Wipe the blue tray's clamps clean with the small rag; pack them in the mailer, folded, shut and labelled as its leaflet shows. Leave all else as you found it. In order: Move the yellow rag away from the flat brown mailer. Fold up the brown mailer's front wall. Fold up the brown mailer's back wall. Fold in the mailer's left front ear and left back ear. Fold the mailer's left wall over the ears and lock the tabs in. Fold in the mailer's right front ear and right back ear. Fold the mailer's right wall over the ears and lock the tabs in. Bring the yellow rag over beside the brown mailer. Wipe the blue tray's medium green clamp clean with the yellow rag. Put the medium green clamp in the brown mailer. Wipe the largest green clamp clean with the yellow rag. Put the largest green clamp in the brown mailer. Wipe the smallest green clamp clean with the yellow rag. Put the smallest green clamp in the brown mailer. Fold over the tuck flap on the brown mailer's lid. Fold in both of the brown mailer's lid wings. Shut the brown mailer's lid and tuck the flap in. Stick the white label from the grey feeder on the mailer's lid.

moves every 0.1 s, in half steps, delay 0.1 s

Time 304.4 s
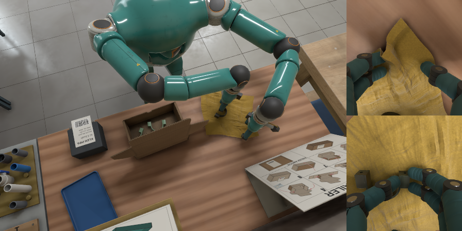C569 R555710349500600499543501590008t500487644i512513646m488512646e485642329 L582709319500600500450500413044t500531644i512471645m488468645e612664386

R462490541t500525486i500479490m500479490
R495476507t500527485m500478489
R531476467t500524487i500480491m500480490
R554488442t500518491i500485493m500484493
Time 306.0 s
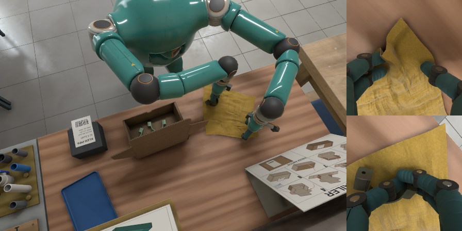C569 R548710357500600500543500590000t500493642i512498640m488515648e481639326 L582709319500600500450500413044t500531644i512471645m488468645e612664386

Rt500515492i500495498m500479491
Rt500505497i500498499m500492497
Rt500499500i500501500m500501500
Rt500498500i500502500m500501500
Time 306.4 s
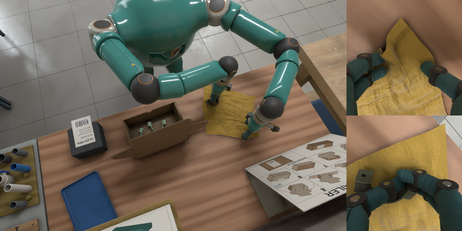C569 R548710357499600500543500590000t500493642i512499641m488517648e481639326 L582709319500600500450500413044t500531644i512471645m488468645e612664386

Rt500497500i500504500m500502499
Rt500496500i500505500m500503499
Rt500494502i500512504m500503499
Rt500493502i500514505m500501499
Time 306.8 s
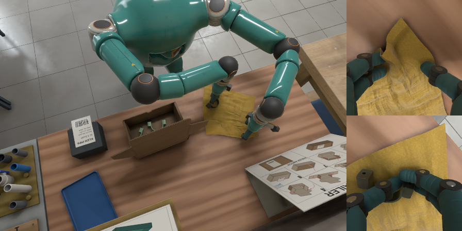C569 R548710357499600500543500590006t500488642i512503641m488520648e481639326 L582709319500600500450500413044t500531644i512471645m488468645e612664386

Rt500494502i500512504m500499499
Rt500496502i500508503
Rt500497501i500505502
Rm500499500
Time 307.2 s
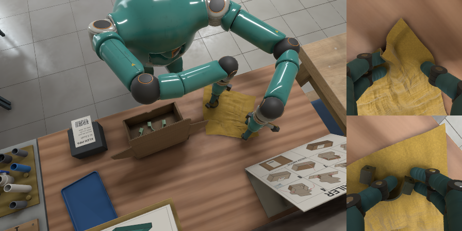C569 R548710357499600500543500590020t500481645i512517646m488520647e481639326 L582709319500600500450500413044t500531644i512471645m488468645e612664386

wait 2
R504482498t500491500i500509500m500508500
R503466496500498500500t500483500i500517500m500516500
R502468495500484500500t500476500i500524500m500523500
R501482493500464500500t500477500i500524500m500524500
